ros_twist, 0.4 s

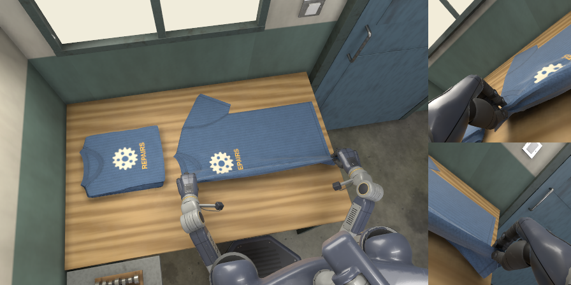R 464 -324 85, 40 0 -92, 92 0 40, 0, tips 16 38 125, 22 51 126, 5 50 126, -12 47 122, -27 49 109. L 459 287 84, 39 0 -92, -92 -1 -39, 0, tips 15 -36 125, 22 -51 126, 1 -50 126, -12 -47 122, -28 -49 110. Base. Camera 103 273 1314, 38 -8 -92, -16 -99 2

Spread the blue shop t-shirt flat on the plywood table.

right_twist: {linear: {x: -0.088, y: 0.003, z: -0.063}, angular: {x: 0.00, y: -0.05, z: 0.00}}
right_gripper: {position: 0.000}
right_thumb: {thumb_x: 0.000, thumb_y: 0.000, thumb_z: 0.000}
right_index: {index_x: 0.000, index_y: 0.000, index_z: 0.000}
right_middle: {middle_x: 0.000, middle_y: 0.000, middle_z: 0.000}
right_ring: {ring_x: 0.000, ring_y: 0.000, ring_z: 0.000}
right_little: {little_x: 0.000, little_y: 0.000, little_z: 0.000}
left_twist: {linear: {x: -0.086, y: 0.000, z: -0.061}, angular: {x: 0.00, y: -0.06, z: 0.00}}
left_gripper: {position: 0.000}
left_thumb: {thumb_x: 0.000, thumb_y: 0.000, thumb_z: 0.000}
left_index: {index_x: 0.000, index_y: 0.000, index_z: 0.000}
left_middle: {middle_x: 0.000, middle_y: 0.000, middle_z: 0.000}
left_ring: {ring_x: 0.000, ring_y: 0.000, ring_z: 0.000}
left_little: {little_x: 0.000, little_y: 0.000, little_z: 0.000}
cmd_vel: {linear: {x: 0.000, y: 0.000}, angular: {z: 0.000}}
